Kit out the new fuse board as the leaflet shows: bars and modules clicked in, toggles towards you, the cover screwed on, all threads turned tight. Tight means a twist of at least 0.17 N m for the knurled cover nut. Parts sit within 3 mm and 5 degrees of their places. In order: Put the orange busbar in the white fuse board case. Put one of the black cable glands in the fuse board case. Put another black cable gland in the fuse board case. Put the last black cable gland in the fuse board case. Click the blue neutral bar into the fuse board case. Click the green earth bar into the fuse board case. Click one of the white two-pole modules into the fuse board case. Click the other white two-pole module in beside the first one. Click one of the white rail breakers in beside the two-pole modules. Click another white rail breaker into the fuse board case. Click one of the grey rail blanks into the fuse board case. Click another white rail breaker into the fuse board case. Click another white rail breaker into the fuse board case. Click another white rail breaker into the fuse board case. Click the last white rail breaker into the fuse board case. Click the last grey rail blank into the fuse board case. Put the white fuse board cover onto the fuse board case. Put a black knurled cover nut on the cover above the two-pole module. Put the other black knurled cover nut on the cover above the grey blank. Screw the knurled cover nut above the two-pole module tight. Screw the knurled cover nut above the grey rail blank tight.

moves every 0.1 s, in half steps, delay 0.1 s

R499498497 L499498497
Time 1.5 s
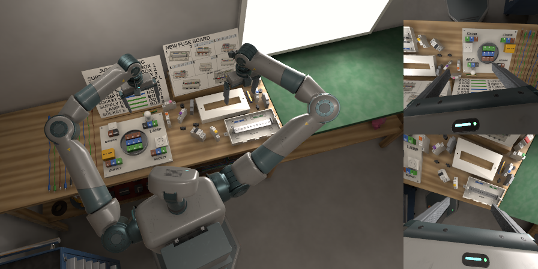C562 R539765439500600500591500542128e605711386 L429769432500600500409500458128e372715370

B500501497
B501504488
B501508475
B502513462
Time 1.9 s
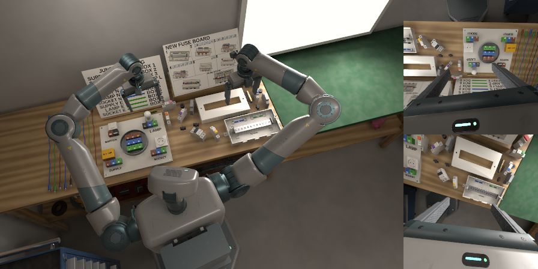C562 R543766437500600500592500538128e606710381 L432769434500600500408500462128e373715374

B503517450
R498496495 B504520441
B505522433
B505524427
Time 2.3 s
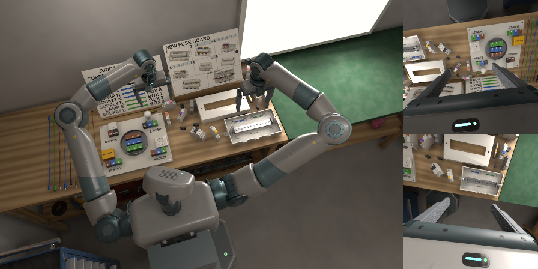C562 R557765422500600500597500523128e610710358 L447768438500600500403500477128e379715389

B506525422
B506526420
B506526421
B505525424
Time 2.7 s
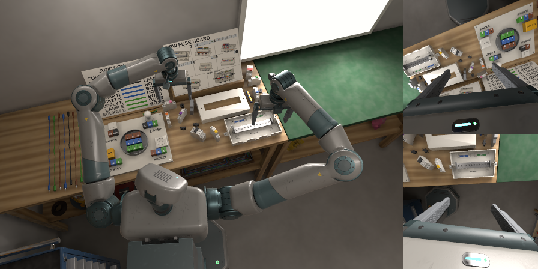C562 R573766400500600500600500500128e610711324 L469769440500600500400500500128e392715408

B505523428
B504521435
B504519444
B503515454
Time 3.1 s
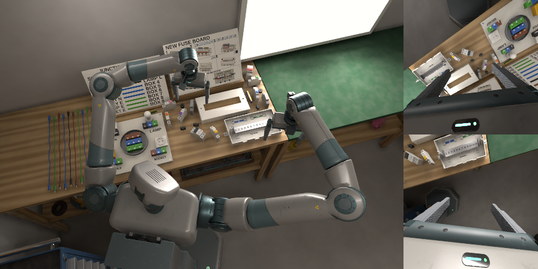C562 R581766378500600500598500480128e604711297 L488769438500600500402500519128e406715421

B502511465
B501507478
hold
hold
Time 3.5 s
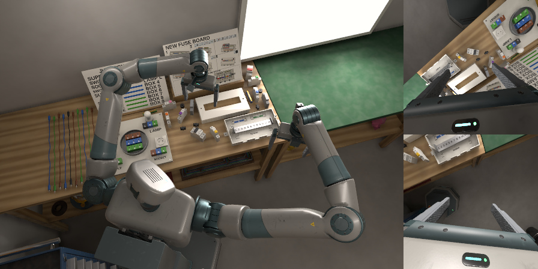C562 R584765370500600500596500473128e600711287 L495769436500600500404500527128e411715425

hold
L485498494500496500460 B500500499
L471500488500492500460
L443500476498484499460
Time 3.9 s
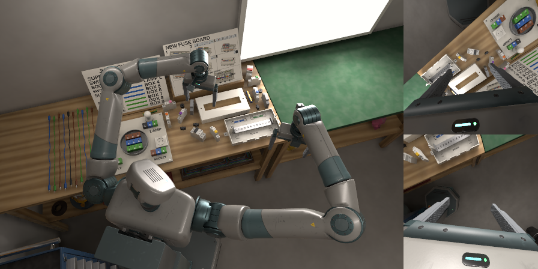C562 R584766370500600500596500473128e600711287 L494769435500600500403500525088e410715425

L414502468498474499460
L378506459496464498460
L349510451496456500480e350490495
L330514450494448500500e332494487
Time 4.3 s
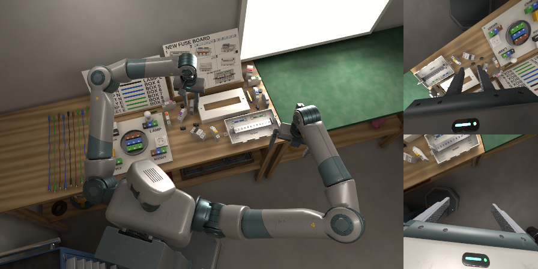C562 R584766370500600500596500473128e600711287 L478770430500600499400501509029e393714426

L318516453493444501500e323500477
L315520459493442501500e320512469
L315524465493442501500e322522459
L319526471493442501500e323532451
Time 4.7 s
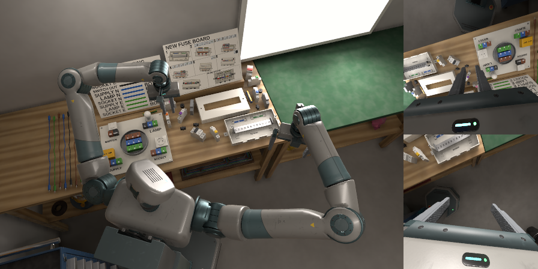C562 R584765370500600500596500473128e600711287 L450773424501600496402501479029e365714422

L321528476494442500500e327542442
L323530482494444500500e330552435
L325532487492444499500e334564425
L329534493493444497500e341576420
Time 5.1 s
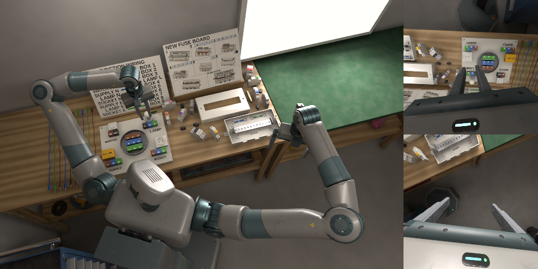C562 R584765370500600500596500473128e600711287 L423777421504600494413500451029e337722412

L334534497492442494500e352588414
L339536501491442492500e359594403
L342538505491442490500
L339540512490444487500
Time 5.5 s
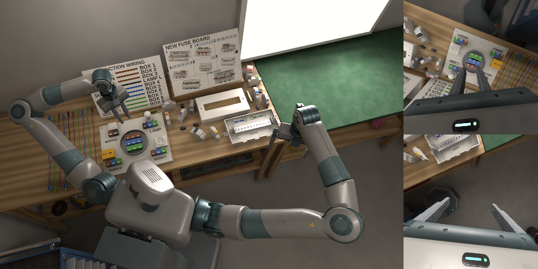C562 R583765370500600500596500473128e600711287 L398783421511599491432501426029e314736397

L333544521489444485500
L326548531490444483500
L322554542489444480500
L323558553491444479500
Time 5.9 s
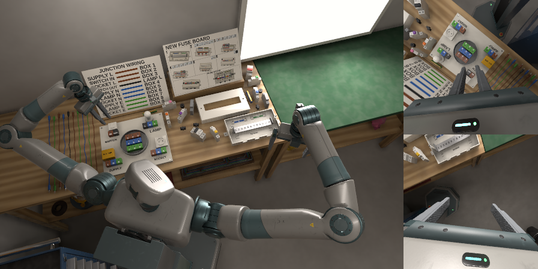C562 R583765370500600500596500473128e600711287 L372790426523597491458501409029e298755379

L329560565492444477500
L343562575492446477500
L359564586495446476500
L386564600498448475500
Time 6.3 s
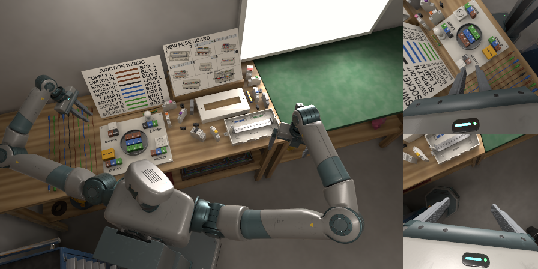C562 R583765370500600500596500473128e600711287 L347800437539592495486500401029e292766366

L409566612500448474500
L428566624502450475500
L439570635504450476500
L446572642506452476500
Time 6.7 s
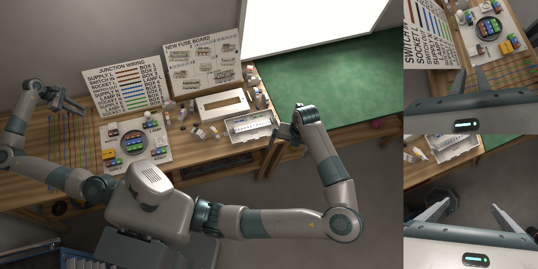C562 R583765370500600500596500473128e600711287 L334810454552585506513499401029e292767367

Re499498502 L451574647508454477500e526478567
L458574641509458478500
L463572634512462481500
L472570623514468482500
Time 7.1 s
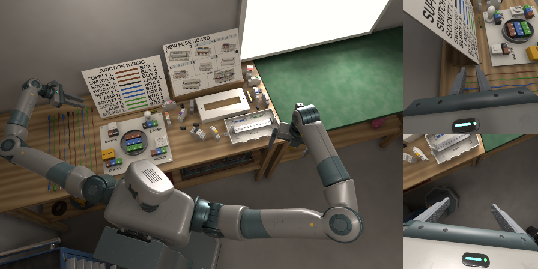C562 R583765370500600500596500473128e600711287 L328822475560578520534498406029e297764377

L486568611515472485500
L503564601515478485500
L519560593516482487500
L532550579515486489500
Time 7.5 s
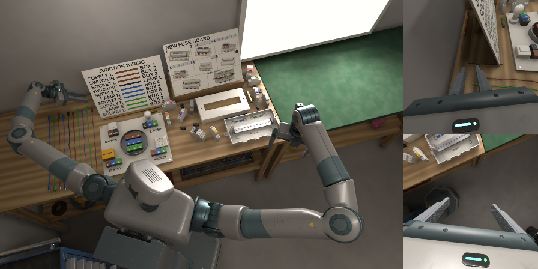C562 R583765370500600500596500473128e600711287 L326833491563570533546500411029e302765388

L536542565513488490500
L531530546509492493500
L522520529507494494500
L515508515
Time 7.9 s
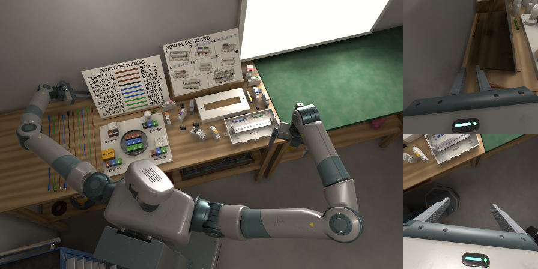C562 R583765370500600500596500473128e600711287 L331839500565565540550503414029e306769394

hold
hold
hold
L503498499
hold
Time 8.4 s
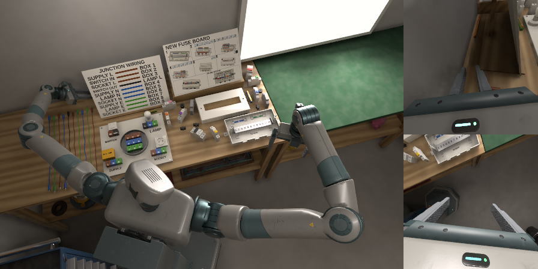C562 R583765370500600500596500473128e600711287 L332839501565564541551503414029e306769394

hold
hold
L502496496
L502494496
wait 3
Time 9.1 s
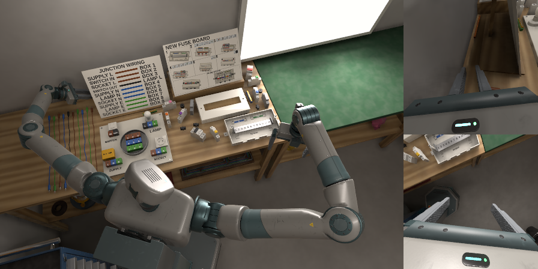C562 R583765370500600500596500473128e600711287 L332839501565564541551503414029e306769394

L504498500503500499500
L512500503503500497500
L527502509506500492500
L542506513507500488500
L557508520511500483500
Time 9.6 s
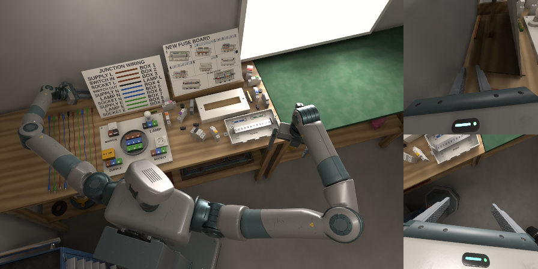C562 R583765370500600500596500473128e600711287 L334839502566562542551504414029e307770395

L570512525516500478500
L575512527516500477500
L577514528517500475500
L577512528516500477500e526534526
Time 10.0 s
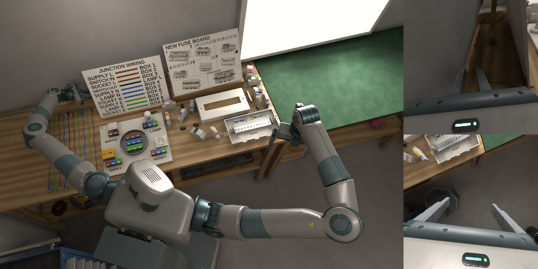C562 R583765370500600500596500473128e600711287 L344842506573551546551504414029e309775397

L578512526516500478500
L574510525514500482500
L572510524513500484500
L567508522510498487500
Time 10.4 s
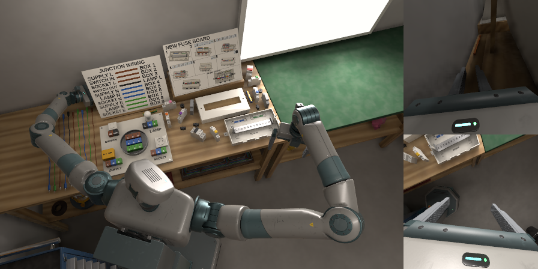C562 R583765370500600500596500473128e600711287 L356844510578539549552505415029e313781401

L564508518507498490500
L558506516
L555504514
L549502512503500499500
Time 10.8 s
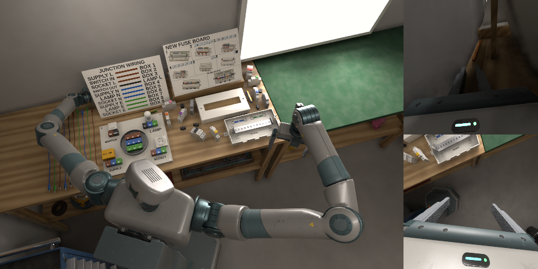C562 R583765370500600500596500473128e600711287 L366845514579533551553506415029e315784404

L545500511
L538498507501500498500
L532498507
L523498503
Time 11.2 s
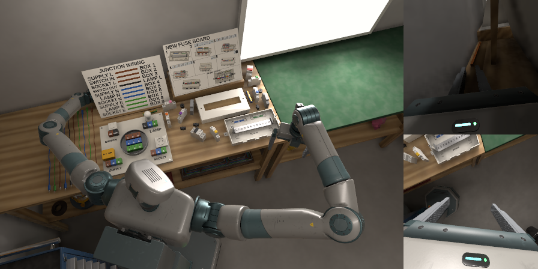C562 R583765370500600500596500473128e600711287 L373846516580532551553506415029e317785405

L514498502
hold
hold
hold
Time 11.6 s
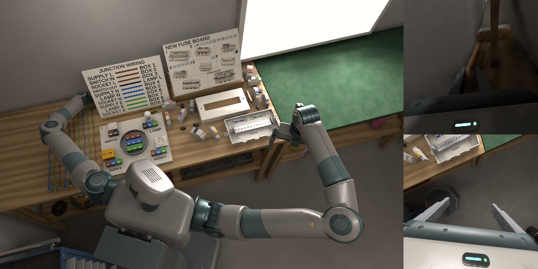C562 R583765370500600500596500473128e600711287 L375846516580532551553505415029e318785406

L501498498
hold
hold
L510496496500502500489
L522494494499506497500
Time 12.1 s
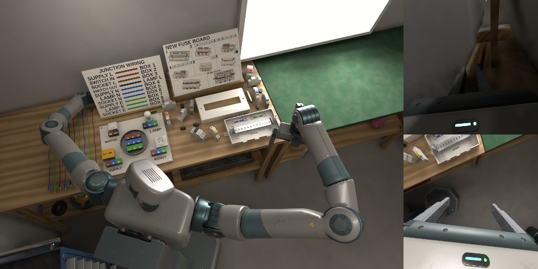C562 R583765370500600500596500473128e600711287 L375846516580532551552505415026e318785406

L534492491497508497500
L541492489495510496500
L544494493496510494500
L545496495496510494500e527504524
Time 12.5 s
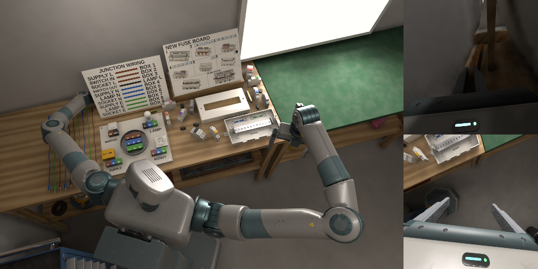C562 R583765370500600500596500473128e600711287 L381845515583531547549503413018e320785408

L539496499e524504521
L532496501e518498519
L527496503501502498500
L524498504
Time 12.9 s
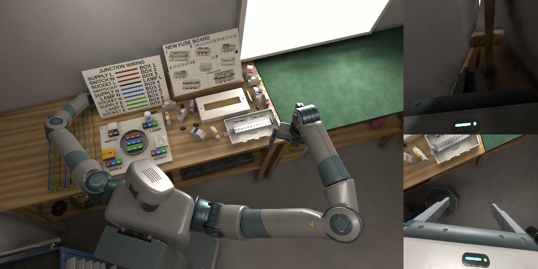C562 R583765370500600500596500473128e600711287 L387845515585530544546501411018e322785410

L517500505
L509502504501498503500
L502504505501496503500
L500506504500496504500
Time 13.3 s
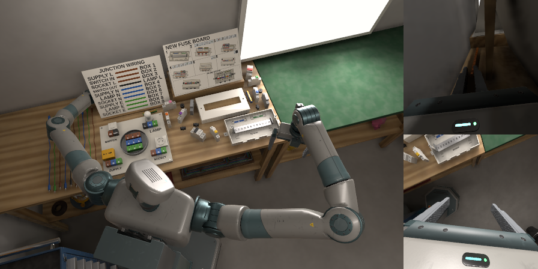C562 R583765370500600500596500473128e600711287 L389846516584530545546501411018e323785411

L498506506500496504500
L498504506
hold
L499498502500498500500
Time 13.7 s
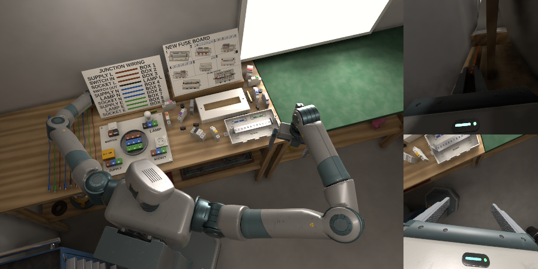C562 R583765370500600500596500473128e600711287 L389847517583532546548502412018e324785411

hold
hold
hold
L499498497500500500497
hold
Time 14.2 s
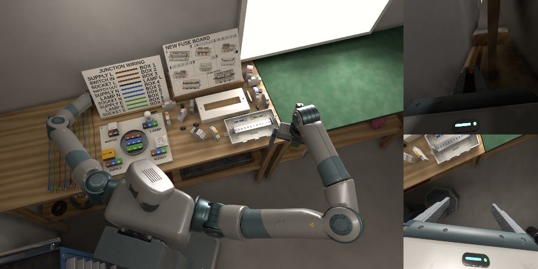C562 R583765370500600500596500473128e600711287 L389847518583532546548502412015e324786411

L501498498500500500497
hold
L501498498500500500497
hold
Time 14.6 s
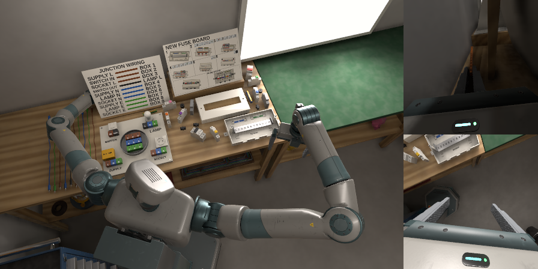C562 R583765370500600500596500473128e600711287 L389847518583532546548502412010e324786411

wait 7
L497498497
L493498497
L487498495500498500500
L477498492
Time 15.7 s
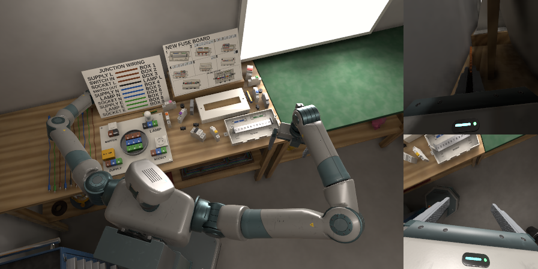C562 R583765370500600500596500473128e600711287 L388847517583532546548502412010e323786411

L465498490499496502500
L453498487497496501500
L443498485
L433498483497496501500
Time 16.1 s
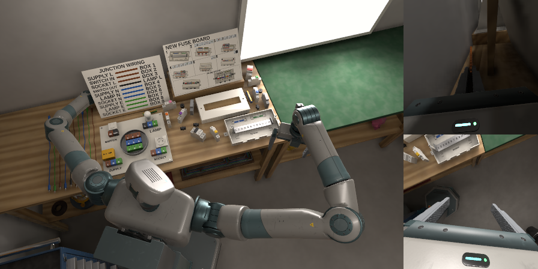C562 R583765370500600500596500473128e600711287 L383847516582532546549501413010e321785409

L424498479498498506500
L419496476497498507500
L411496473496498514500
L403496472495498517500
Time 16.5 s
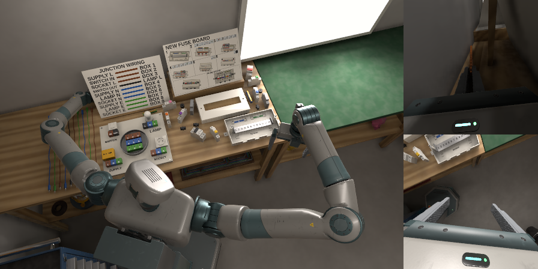C562 R583765370500600500596500473128e600711287 L372847513581535546549501413010e317783405

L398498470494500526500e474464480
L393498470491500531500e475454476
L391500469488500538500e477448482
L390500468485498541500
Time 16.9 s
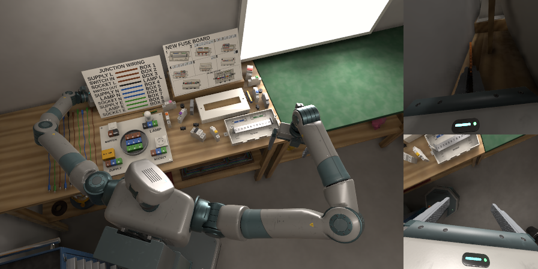C562 R583765370500600500596500473128e600711287 L356847509576547545549505413010e312777401

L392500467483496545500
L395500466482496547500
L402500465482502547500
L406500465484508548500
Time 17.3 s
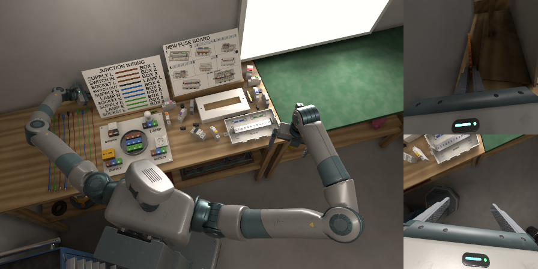C562 R583765370500600500596500473128e600711287 L339847504562567540548508413010e309769398

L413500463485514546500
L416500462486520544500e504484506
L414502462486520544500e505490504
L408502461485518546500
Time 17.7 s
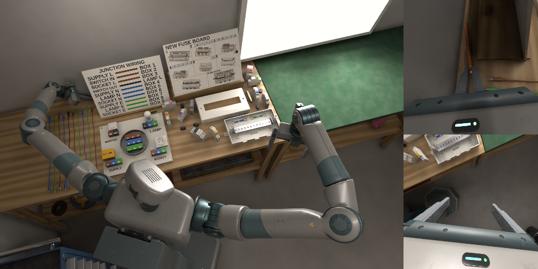C562 R583765370500600500596500473128e600711287 L326848498547583531538512408010e309766398

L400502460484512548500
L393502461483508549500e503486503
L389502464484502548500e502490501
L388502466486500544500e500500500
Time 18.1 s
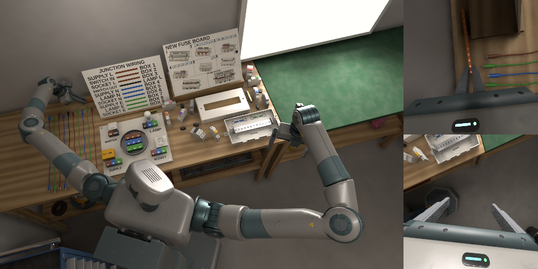C562 R583765370500600500596500473128e600711287 L310848492527594521529513405010e309763398

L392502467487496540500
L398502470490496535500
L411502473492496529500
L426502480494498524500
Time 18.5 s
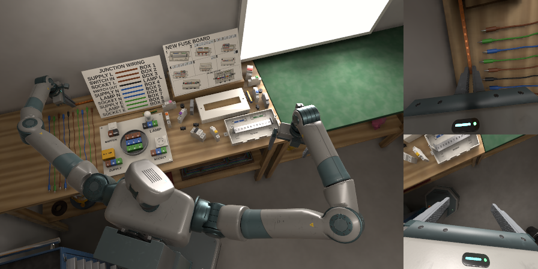C562 R583765370500600500596500473128e600711287 L294848488507599515528512405010e308763397

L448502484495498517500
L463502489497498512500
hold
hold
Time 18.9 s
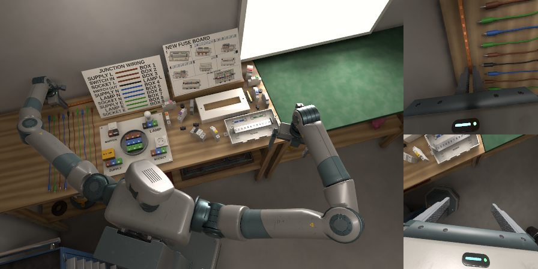C562 R583765370500600500596500473128e600711287 L286848486498599512528512405010e308763397

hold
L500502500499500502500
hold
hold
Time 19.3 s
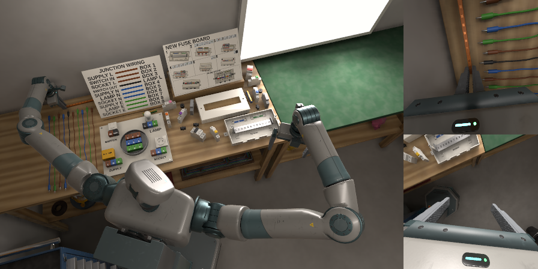C562 R583765370500600500596500473128e600711287 L285848485497599512528512405010e308763397

L501500498500500500509
L501498498
hold
L506494500
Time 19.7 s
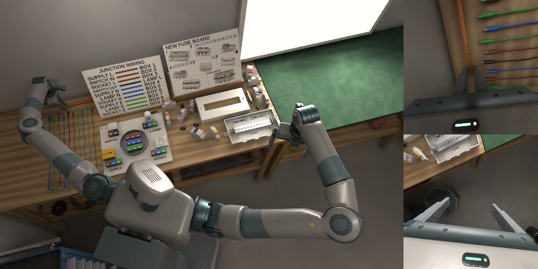C562 R583765370500600500596500473128e600711287 L284849485497599511528512405019e308763397

L516496503
L532498507
L555498514
L576500521
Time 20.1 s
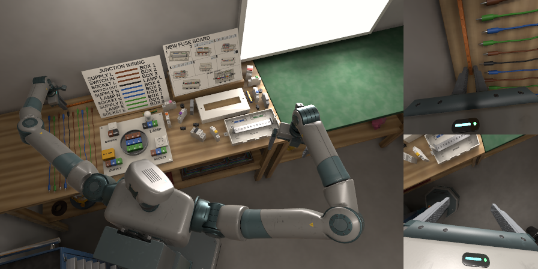C562 R583765370500600500596500473128e600711287 L287849486497599512528512405019e309763397

L591500526
L598500526
L584500522
L565498516
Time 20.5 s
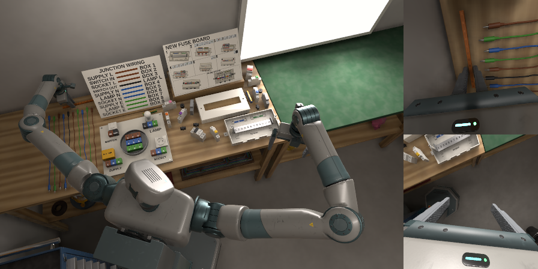C562 R583765370500600500596500473128e600711287 L300849490496599512528512405019e311762400

L540498508
hold
hold
hold
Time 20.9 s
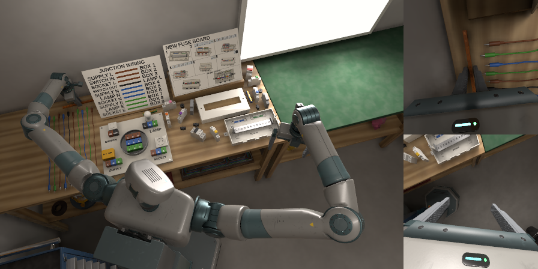C562 R583765370500600500596500473128e600711287 L307849492496599512528512405019e312762401

hold
L501498498500500500481
hold
hold
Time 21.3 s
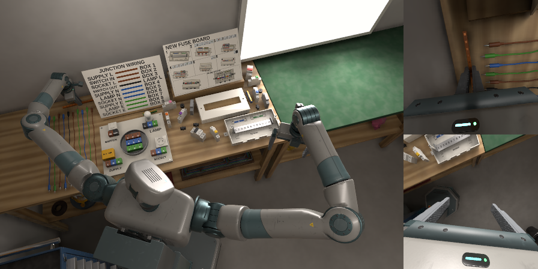C562 R583765370500600500596500473128e600711287 L307849492497599512528512405009e312762402

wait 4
L501494498
L499488497
L496472494
L495454487
L490432472
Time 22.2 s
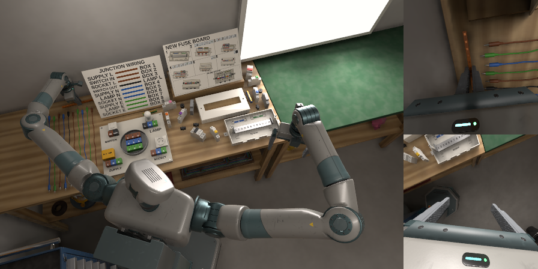C562 R583765370500600500596500473128e600711287 L306847492496599511528512405009e311761400

L488412456498500499500
L491398433494502498500e461472442
L499392415490502498500
L515394398490504498500
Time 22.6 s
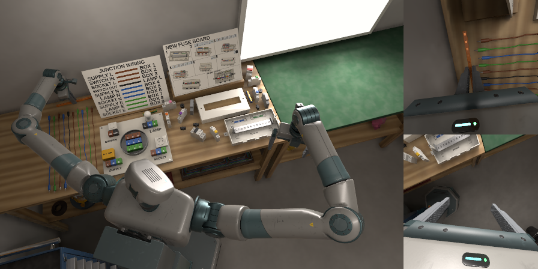C562 R583765370500600500596500473128e600711287 L305832483497599510527510404009e305757392

L529402386488504497500
L544414382488504497500
L558430383488504497500
L589446398488504497500
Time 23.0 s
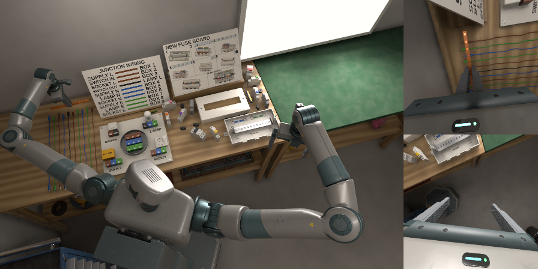C562 R583765370500600500596500473128e600711287 L310819466498600505526505403009e298759379

L620458416490506498500
L648472432490508498500
L665480444493510497500e512478523
L674490452494512498500e521466537
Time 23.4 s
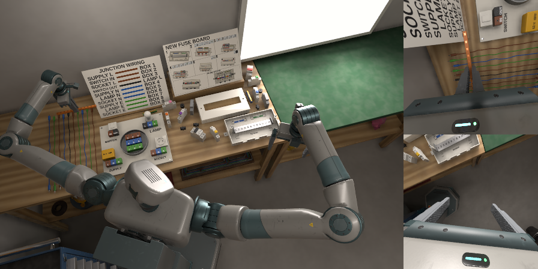C562 R583765370500600500596500473128e600710287 L330814455499600501522501402009e297759378

L683492458497512497500e532456553
L687496458499514497500e541450563
L689498458499514497500e551446574
L690500452499516497500e560444580
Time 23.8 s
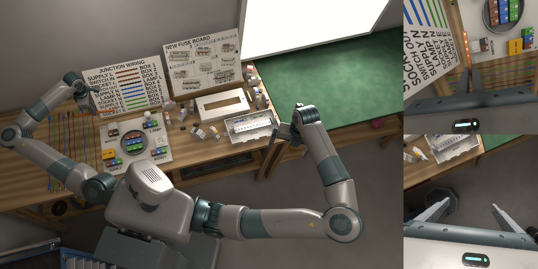C562 R583765370500600500596500473128e600710287 L358813449499600500515501401009e302752386

L686500446499516497500e567442583
L684500441501516498500e576444587
L682502434499516497500e588440589
L680502428499516497500e600440592
